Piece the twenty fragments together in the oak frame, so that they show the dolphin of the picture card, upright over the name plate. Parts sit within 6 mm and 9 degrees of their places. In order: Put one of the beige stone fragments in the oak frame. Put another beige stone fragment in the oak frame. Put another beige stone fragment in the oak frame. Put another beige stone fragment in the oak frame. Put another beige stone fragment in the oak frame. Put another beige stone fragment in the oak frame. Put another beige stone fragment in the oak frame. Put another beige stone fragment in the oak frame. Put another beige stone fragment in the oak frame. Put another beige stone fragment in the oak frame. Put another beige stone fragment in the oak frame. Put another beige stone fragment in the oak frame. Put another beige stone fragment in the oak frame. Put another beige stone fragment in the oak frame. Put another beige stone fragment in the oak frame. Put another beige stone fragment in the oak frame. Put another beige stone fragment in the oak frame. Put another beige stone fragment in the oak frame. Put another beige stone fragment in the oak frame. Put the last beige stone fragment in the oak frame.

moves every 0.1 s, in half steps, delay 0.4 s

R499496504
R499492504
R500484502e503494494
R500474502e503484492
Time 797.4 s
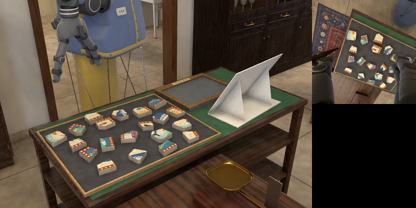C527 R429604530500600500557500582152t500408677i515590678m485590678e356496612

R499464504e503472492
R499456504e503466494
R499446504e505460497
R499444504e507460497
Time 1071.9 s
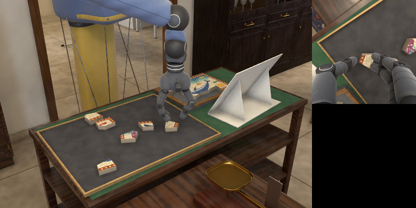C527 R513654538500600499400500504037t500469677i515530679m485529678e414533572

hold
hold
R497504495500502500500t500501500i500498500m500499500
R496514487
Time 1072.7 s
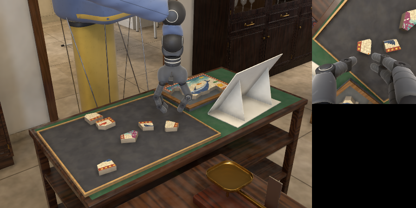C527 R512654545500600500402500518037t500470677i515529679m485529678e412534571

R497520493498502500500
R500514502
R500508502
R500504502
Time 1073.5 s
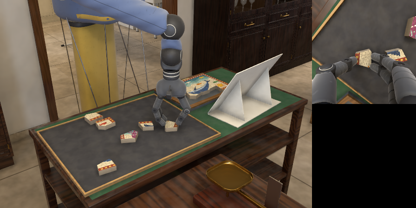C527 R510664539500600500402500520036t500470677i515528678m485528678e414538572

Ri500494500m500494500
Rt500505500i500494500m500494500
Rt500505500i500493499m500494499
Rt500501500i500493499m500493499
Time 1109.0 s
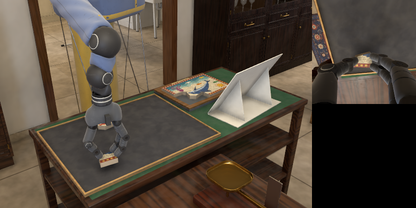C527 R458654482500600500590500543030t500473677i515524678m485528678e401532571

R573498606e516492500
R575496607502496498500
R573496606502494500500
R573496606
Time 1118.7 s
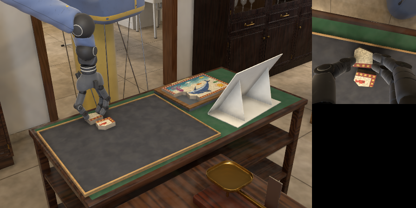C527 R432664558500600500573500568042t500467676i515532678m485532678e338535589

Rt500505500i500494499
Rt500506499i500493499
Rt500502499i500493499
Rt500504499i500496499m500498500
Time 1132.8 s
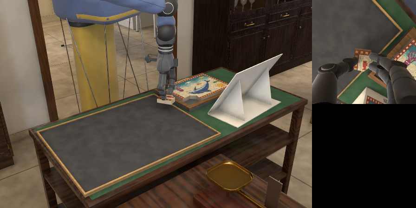C527 R509652579499600500519500598027t500474677i515522679m485524679e411528571

R550504530500446500500
R544508529500450500500e553500510
R535510524500462498500e545502511
R528508518498472498500e531502507
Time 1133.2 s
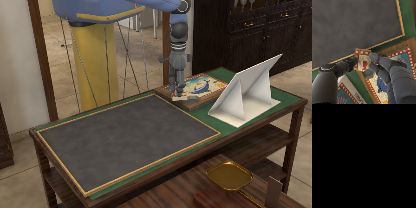C527 R522652586500600500472500596027t500474677i515522679m485524679e425526573

R514506512498482498500
R509504509500490500500
R503502505500496500500
hold
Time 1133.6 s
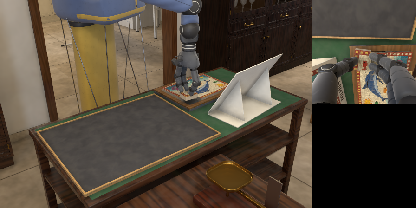C527 R532655590500600500442500581027t500474677i515522679m485524679e435525574

hold
hold
hold
R499498504500498500500
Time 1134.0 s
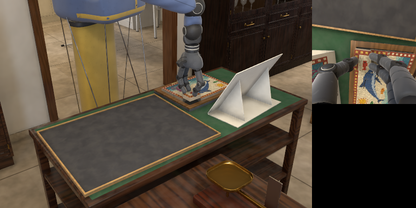C527 R534656592500600500436500577027t500474677i515522679m485524679e437526575

R499502504
R500504502
R500504502
R498504502
R497504504
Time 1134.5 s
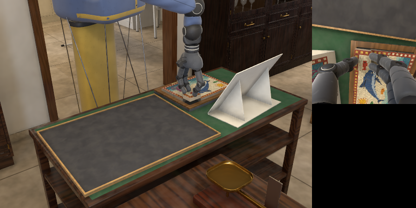C527 R534657592500600500435500576027t500474677i515522679m485524679e437526575

R499504508500498500500
R498504510
R499506506
R498506502
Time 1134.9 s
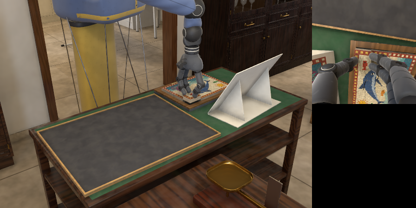C527 R534659592500600500435500576027t500474677i515522679m485524679e437527575

R500504502
hold
hold
R499496504t500512496i500491497m500491497
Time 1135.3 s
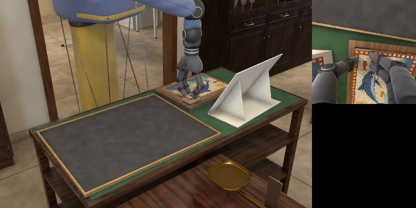C527 R534660592500600500434500576027t500474677i515522679m485524679e438528575

Rt500506498i500497498m500496498
Rt500500499i500503499m500502499
Rt500497500i500505500m500504500
Ri500506500m500504500
Ri500504500
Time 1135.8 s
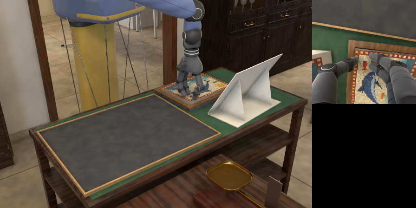C527 R534661593500600500435500576027t500473677i515522679m485524678e438529575

Rm500501500
hold
hold
R500486502
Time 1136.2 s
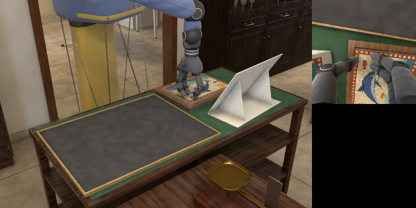C527 R534661593500600500435500576034t500471677i515528678m485528678e438529575

R499474504t500496500i500504500m500504500
R501456508t500487500i500512500m500512500
R502444512t500486500i500514500m500514500
R505432521e502466502
R509424532
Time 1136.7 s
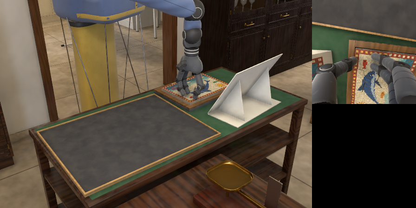C527 R534659593500600500434500576036t500470677i515529678m485529678e437527575

R513418545
R514422551e519462509
R514428555e526442514
R512438552e528440516
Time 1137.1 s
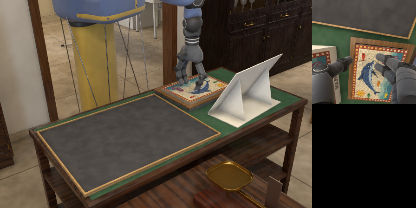C527 R535645596501600500435501576063t500457677i515542678m485542678e436520575

R511452544
R507468531
R504484517
R501492506
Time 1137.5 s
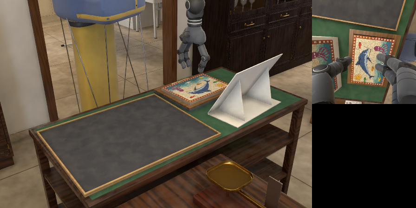C527 R538630607500600499435501576064t500456677i515543678m485542678e441508577

hold
hold
hold
hold
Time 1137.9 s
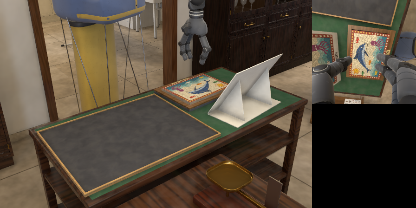C527 R539626611500600500435500576064t500456677i515543678m485542678e443506578

hold
hold
hold
hold
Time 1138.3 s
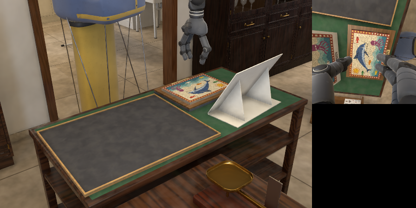C527 R540626611500600500434500576064t500456677i515543678m485542678e443506578

hold
hold
hold
hold
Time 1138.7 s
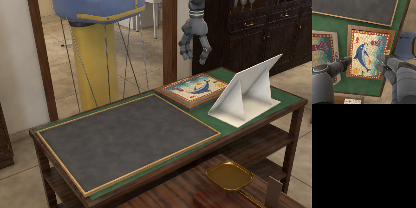C527 R540626611500600500434500576064t500456677i515543678m485542678e443506578

done
